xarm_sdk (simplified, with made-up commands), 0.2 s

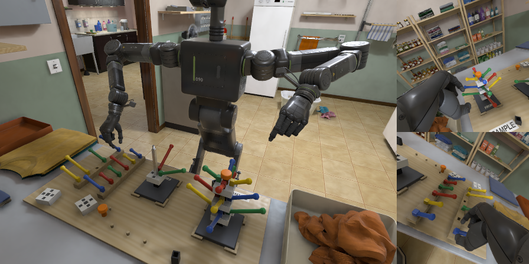R 333 -347 76, 0 18 -98, 100 -5 0, 16, tips 15 25 124, 15 69 126, 6 44 74, -10 41 65, -21 39 59. L 353 328 312, 25 -34 -91, -96 0 -26, 18, tips 15 -24 124, 15 -69 125, 7 -43 74, -10 -40 66, -21 -39 59. Base. Camera 957 341 644, -79 -34 -50, -41 91 2
right.set_servo_cartesian([332.6, -347.0, 76.4, -179.8, -10.3, 87.1])
right.set_gripper_position(143)
right.move_thumb(15.1, 24.9, 123.9)
right.move_index(15.5, 68.5, 125.5)
right.move_middle(6.2, 43.5, 74.5)
right.move_ring(-10.4, 40.6, 65.4)
right.move_little(-21.3, 38.9, 59.4)
left.set_servo_cartesian([353.5, 328.3, 312.3, -163.8, -19.4, -95.6])
left.set_gripper_position(156)
left.move_thumb(15.2, -23.5, 123.9)
left.move_index(15.1, -69.4, 125.1)
left.move_middle(6.6, -42.9, 73.7)
left.move_ring(-9.6, -39.7, 66.0)
left.move_little(-21.3, -38.9, 59.5)
base.move(0.0, 0.0, 0.0)

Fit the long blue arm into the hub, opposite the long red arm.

right.set_servo_cartesian([332.3, -346.2, 73.0, -179.7, -10.2, 86.9])
right.move_thumb(15.3, 24.2, 123.9)
right.move_index(15.2, 68.4, 125.2)
right.move_middle(6.0, 43.2, 74.2)
right.move_ring(-10.5, 40.7, 65.6)
right.move_little(-20.6, 38.8, 58.5)
left.set_servo_cartesian([353.0, 328.3, 312.4, -163.8, -19.5, -95.5])
left.set_gripper_position(157)
left.move_thumb(15.3, -23.4, 123.9)
left.move_index(15.0, -69.8, 125.0)
left.move_middle(6.6, -43.1, 74.0)
left.move_ring(-9.6, -39.7, 66.1)
left.move_little(-21.2, -38.9, 59.5)
base.move(-0.1, 0.0, 0.0)
